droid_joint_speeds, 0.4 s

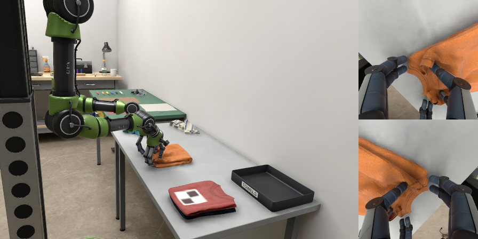R joints -21 -11 99 11 -44 166, 438 -65 830, 6 5 -100, -86 -51 -8, 45, tips 0 -32 146, 12 30 146, -12 30 147. L joints -20 -10 97 12 -44 165, 446 63 829, 5 -6 -100, 86 -51 7, 45, tips 0 32 146, 12 -31 147, -12 -31 147. Torso joints 733. Base. Camera 31 -1201 1372, 40 88 -27, 91 -40 5

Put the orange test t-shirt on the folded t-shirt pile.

[0.00, 0.01, -0.03, 0.00, 0.03, 0.00, 0.64, 0.000, 0.000, 0.000, 0.000, 0.000, 0.000, 0.000, 0.000, 0.000, 0.00, 0.00, -0.03, 0.01, 0.03, -0.01, 0.64, 0.000, 0.000, 0.000, 0.000, 0.000, 0.000, 0.000, 0.000, 0.000, 0.000, 0.000, 0.000, 0.000]
